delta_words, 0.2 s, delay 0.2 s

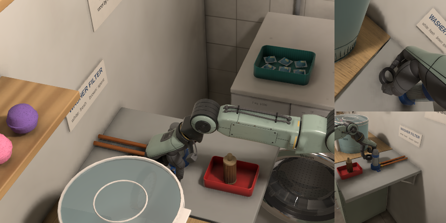R -99 1155 1080, 0 100 0, -95 0 31, 33, tips 19 21 148, 19 92 150, 8 53 77, -13 50 69. Base. Camera 1198, -5 65 76, 100 8 0

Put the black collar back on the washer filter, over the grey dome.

R up 87 away 1 ccw 14 close 15t501514498i501487498m500501499r500502499 B500500500
